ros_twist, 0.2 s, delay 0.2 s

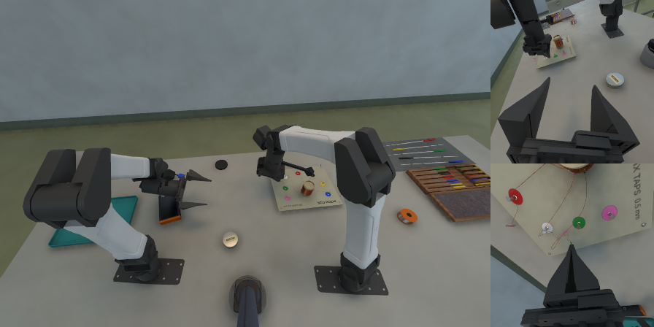R 393 -111 43, 15 6 -99, -99 10 -14, 1. L 265 146 129, 6 -94 -33, -90 9 -42, 75. Camera -81 3 645, 68 3 -73, 4 -100 0

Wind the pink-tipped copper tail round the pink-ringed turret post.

right_twist: {linear: {x: 0.016, y: 0.128, z: 0.072}, angular: {x: 0.25, y: -0.16, z: -0.19}}
right_gripper: {position: 0.000}
left_twist: {linear: {x: 0.000, y: 0.000, z: 0.000}, angular: {x: 0.00, y: 0.00, z: 0.00}}
left_gripper: {position: 0.075}
